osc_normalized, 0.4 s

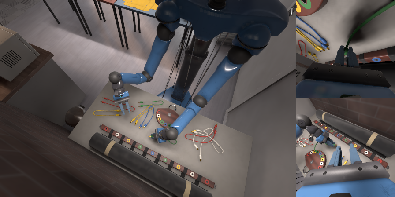R 572 -255 272, 58 58 -57, 71 -71 1, 27. L 600 -47 55, 12 -46 -88, 81 56 -18, 14. Base. Camera 772 5 1080, -38 -20 -90, -43 90 -1

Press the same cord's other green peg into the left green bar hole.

[0.000, 0.000, 0.000, 0.000, 0.000, 0.000, 0.43, 0.094, 0.140, 0.105, -0.242, 0.377, 0.614, 1.00, 0.000, 0.000, 0.000]
